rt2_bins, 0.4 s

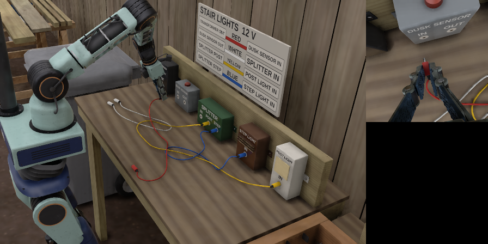R 572 274 907, 34 1 -94, 2 -100 -1, 12. Base. Camera -215 -1240 1778, 44 74 -51, 87 -49 3

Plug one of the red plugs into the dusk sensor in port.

0 130 131 127 128 128 125 255 128 128 128
